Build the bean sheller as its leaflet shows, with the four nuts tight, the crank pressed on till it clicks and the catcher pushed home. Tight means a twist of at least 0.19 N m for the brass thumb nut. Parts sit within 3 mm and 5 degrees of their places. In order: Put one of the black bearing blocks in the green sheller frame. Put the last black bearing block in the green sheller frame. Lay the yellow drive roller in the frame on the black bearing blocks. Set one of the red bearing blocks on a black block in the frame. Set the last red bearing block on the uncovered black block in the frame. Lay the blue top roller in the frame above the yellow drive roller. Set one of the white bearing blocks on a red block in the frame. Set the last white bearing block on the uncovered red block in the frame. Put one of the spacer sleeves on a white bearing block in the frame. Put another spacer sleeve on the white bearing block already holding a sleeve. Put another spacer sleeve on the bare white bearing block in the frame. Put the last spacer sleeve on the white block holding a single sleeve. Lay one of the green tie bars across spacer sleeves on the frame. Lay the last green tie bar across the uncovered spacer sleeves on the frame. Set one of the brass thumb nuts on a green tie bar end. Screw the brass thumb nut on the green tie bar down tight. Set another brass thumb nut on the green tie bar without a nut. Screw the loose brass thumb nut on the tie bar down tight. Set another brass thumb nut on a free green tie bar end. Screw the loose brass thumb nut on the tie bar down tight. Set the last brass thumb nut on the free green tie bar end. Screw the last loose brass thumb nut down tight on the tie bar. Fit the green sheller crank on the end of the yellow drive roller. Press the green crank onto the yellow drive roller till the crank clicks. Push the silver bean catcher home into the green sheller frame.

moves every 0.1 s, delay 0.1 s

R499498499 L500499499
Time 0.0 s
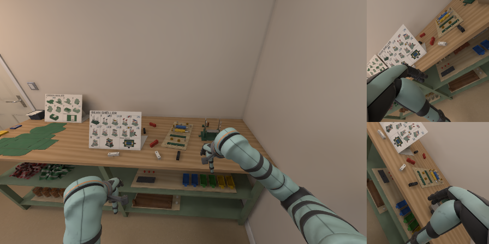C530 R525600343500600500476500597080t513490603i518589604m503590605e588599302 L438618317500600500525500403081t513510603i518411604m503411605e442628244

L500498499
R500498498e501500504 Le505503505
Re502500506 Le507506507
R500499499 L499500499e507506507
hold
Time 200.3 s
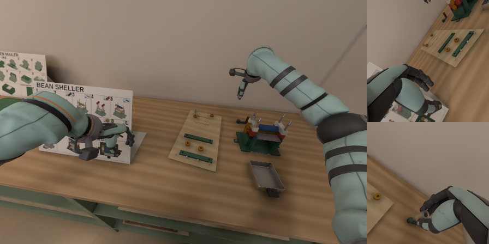C539 R574564385500600501542500591010t512527605i520549605m505550605e601544303 L456577314500600500456500410030t512482605i520439605m505439605e384559261

R546496473499508500500
R546496473500508500500
R546496472500508499500
R545496473499507500500
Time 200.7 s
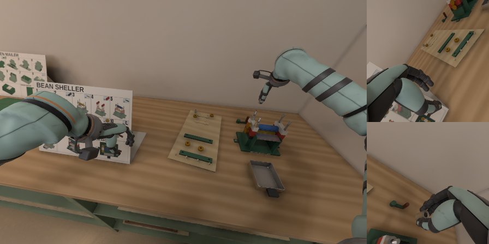C539 R594563374500600501552500585010t513527605i520550605m505550605e614540289 L456577314500600500456500410030t512482605i520439605m505439605e383559261

R542496475499507500500
R535496478500506500500
R521499486500504500500
R509502494
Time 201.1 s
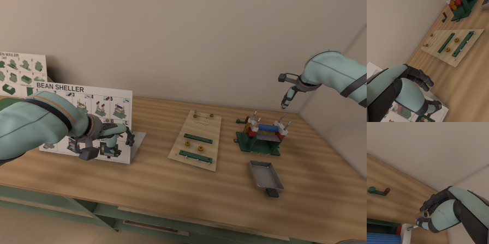C539 R612562364500600501561500580010t513527605i520550605m505550605e622533275 L456577314500600500456500410030t512482605i520439605m505439605e383559261

R502502498
hold
hold
R499498498
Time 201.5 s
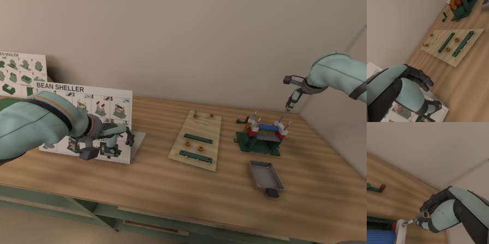C539 R615563362500600500562500579010t513527605i520550605m505550605e623532272 L456577314500600500456500410030t512482605i520439605m505439605e383559261

hold
R499499498
R499501498
R499505498499500500500
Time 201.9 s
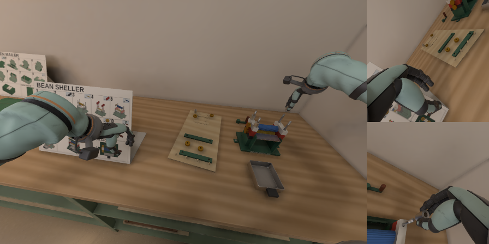C539 R615563362500600500562500579010t513527605i520550605m505550605e623532273 L456577314500600500456500410030t512482605i520439605m505439605e383559261

R499509498
R499509498
R500507498
hold
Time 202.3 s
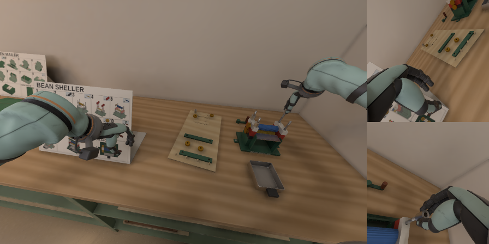C539 R614567362500600499562501579010t513527605i520550605m505550605e623532272 L456577314500600500456500410030t512482605i520439605m505439605e383559261

R499500499
hold
hold
R500500498
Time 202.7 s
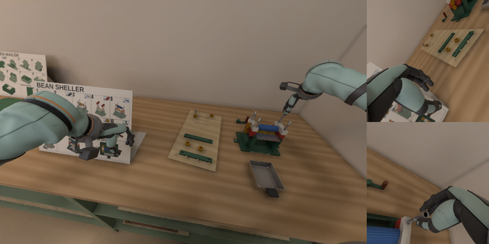C539 R614569362499600499562501579010t513527605i520550605m505550605e623532272 L456577314500600500456500410030t512482605i520439605m505439605e383559261

R499503499500499499500
R499504499
R499505499
R499505498
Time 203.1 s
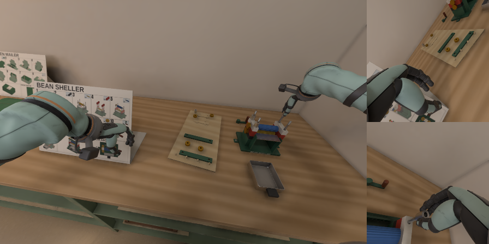C539 R614570362500600499561500579010t513527605i520550605m505550605e623533272 L456577314500600500456500410030t512482605i520439605m505439605e383559261

R499504498
R500501498
hold
hold
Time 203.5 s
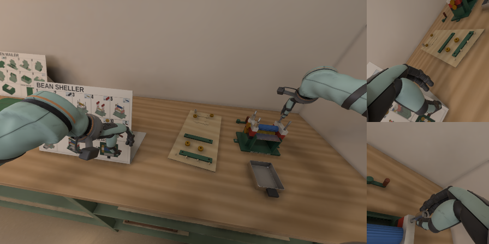C539 R614573362500600499561500579010t513527605i520550605m505550605e623533272 L456577314500600500456500410030t512482605i520439605m505439605e383559261

R499507499
R499515499
R499515499
R500510499
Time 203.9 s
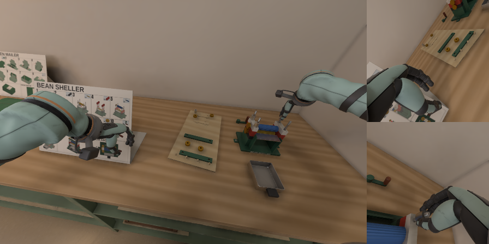C539 R614576362500600499561500579010t513527605i520550605m505550605e623533272 L456577314500600500456500410030t512482605i520439605m505439605e383559261

R499504498
R499500498
hold
hold
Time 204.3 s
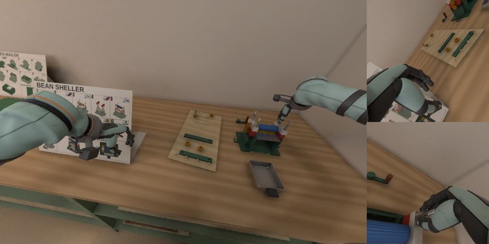C539 R614580362500600499561500579010t513527605i520550605m505550605e624534272 L456577314500600500456500410030t512482605i520439605m505439605e383559261

Rt501505499i499498500m500499500
Rt500501500i500499500m500500501
Rt500499500i500501500m500501500
Rt500498500i500502500m500502500
Rt500498499i500503499m500502499
Rt500497500i500503500m500503500
Rt500493500i500508500m500508500
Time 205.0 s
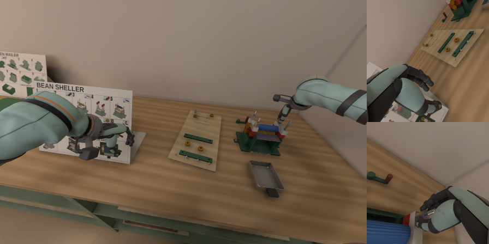C539 R614580362500600499561500579014t513525605i520552606m505552605e623534272 L456577314500600500456500410030t512482605i520439605m505439605e383559261

Ri500508500m500508500
hold
hold
hold
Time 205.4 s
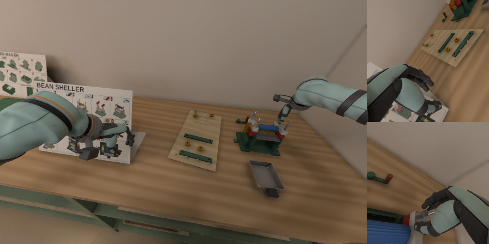C539 R614580362500600499561500579028t513519605i520560605m505560605e623534272 L456577314500600500456500410030t512482605i520439605m505439605e383559261

hold
R499491499
R499477499
R500466502
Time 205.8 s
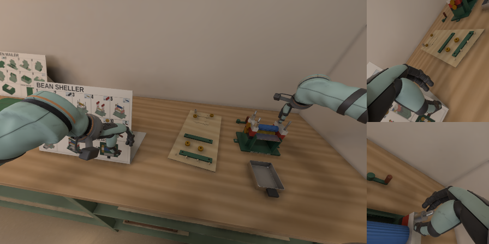C539 R614577362500600499561501579030t513518605i521561605m505560605e623534272 L456577314500600500456500410030t512482605i520439605m505439605e383559261

R501461509500499499500
R502471523500496499500
R504493540500494500500e481520539
R505514547501493500500e477524541
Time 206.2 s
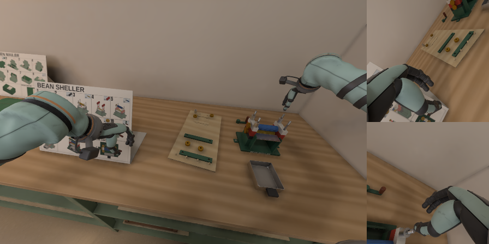C539 R616565370500600499558501581030t513518605i521561605m505560605e621536279 L456577314500600500456500410030t512482605i520439605m505439605e384559261

R505527544501492500500
R505536537501491500500
R504541532502491499500
R503540527502493499500
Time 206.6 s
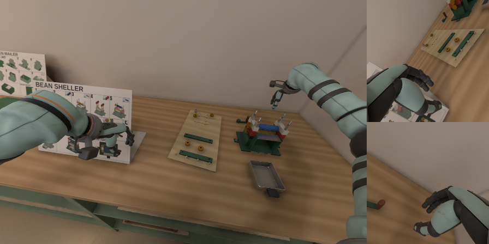C539 R618578388499600499547502588030t513518605i521561605m505560605e611546293 L456576314500600500456500410030t512482605i520439605m505439605e383559261

R502534524502494499500
R501524517501496499500
R500510506501498499500
R500501499
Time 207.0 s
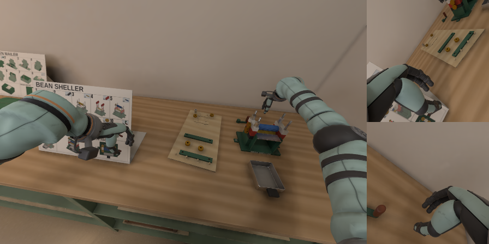C539 R619591398499600499540501591030t513518605i521561605m505560605e601553303 L456576313500600500456500410030t512482605i520439605m505439605e383559260

hold
hold
B501504504
B505514515
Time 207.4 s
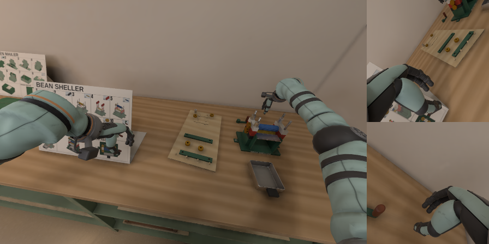C539 R619591398500600500540500592030t513518605i521561605m505560605e601554303 L456576314500600500456500410030t512482605i520439605m505439605e383559261

B510528529
R492495499 B514541542
B516550550
B517553554
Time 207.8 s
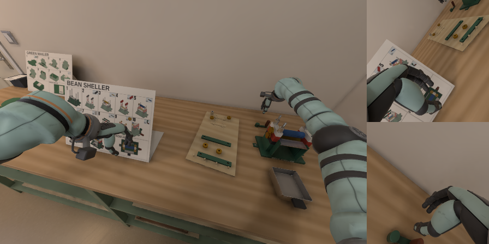C539 R617591398500600500540500592030t513518605i521561605m505560605e603553301 L454576314500600500456500410030t512482605i520439605m505439605e385559262

B516551552
B514543545
B510531533
B506517519
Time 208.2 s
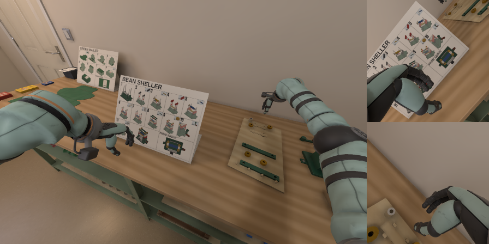C539 R620590397501600500540500592030t513518605i521561605m505560605e606553301 L457576313501600500456500410030t512482605i520439605m505439605e388558262

hold
hold
hold
hold
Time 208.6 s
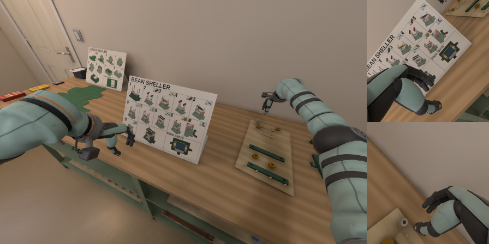C539 R620591398500600500540500592030t513518605i521561605m505560605e600554303 L456576313500600500456500410030t512482605i520439605m505439605e383558261

hold
hold
hold
hold
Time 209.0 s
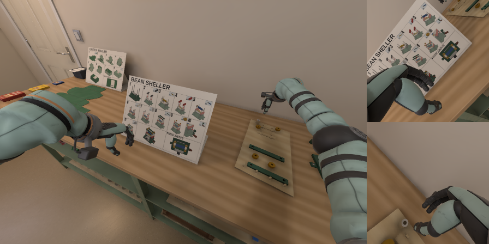C539 R619591398500600500540500592030t513518605i521561605m505560605e601553303 L456576314500600500456500410030t512482605i520439605m505439605e384559261

R500507498t500499500m500501500
R499515499
R498518499
R498516499
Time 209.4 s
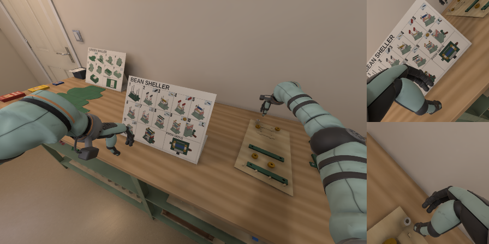C539 R619596398500600500540500592031t513517605i521561605m505561605e600555303 L456576314500600500456500410030t512482605i520439605m505439605e383559261

R498509498
hold
R500498497
hold
